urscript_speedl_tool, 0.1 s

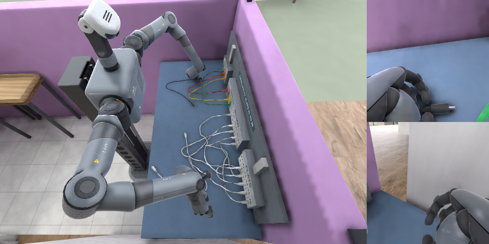R 80 842 87, 40 91 11, 10 8 -99, 6, tips 17 31 108, 25 62 109, 6 44 75, -13 40 66. L 80 985 1036, 40 91 9, 37 -6 -93, 5, tips 17 -31 107, 25 -62 109, 6 -44 75, -13 -40 66. Base. Camera 984, -3 85 53, 100 4 0

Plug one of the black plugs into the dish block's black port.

speedl(in_tool([0.000, 0.000, 0.000, 0.00, 0.00, 0.00]), a=5) # right
rq_move(240) # right
set_thumb([0.000, 0.000, 0.000]) # right
set_index([0.000, 0.000, 0.000]) # right
set_middle([0.000, 0.000, 0.000]) # right
set_ring([0.000, 0.000, 0.000]) # right
speedl(in_tool([-0.003, -0.002, 0.005, 0.00, 0.00, 0.00]), a=5) # left
rq_move(241) # left
set_thumb([0.000, 0.000, 0.000]) # left
set_index([0.000, 0.000, 0.000]) # left
set_middle([0.000, 0.000, 0.000]) # left
set_ring([0.000, 0.000, 0.000]) # left
set_base([0.000, 0.000, 0.00])
